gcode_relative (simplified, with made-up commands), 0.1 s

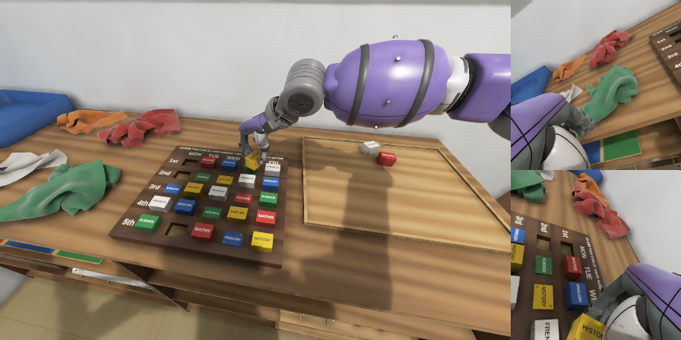R 562 -79 893, -2 -1 -100, 81 59 -2, 25, tips 14 25 125, 25 65 126, 6 67 125, -11 43 55. L 300 474 993, 0 0 -100, -100 0 0, 96, tips 15 12 123, 21 -106 124, 4 -106 125, -13 -107 122. Base. Head -10 44. Camera 194 -15 1208, 70 -13 -70, -18 -98 0

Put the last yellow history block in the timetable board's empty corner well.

T1 G91 G1 X12.2 Y25.6 Z-0.1 A-0.1 B0.2 C-8.2 S10.6
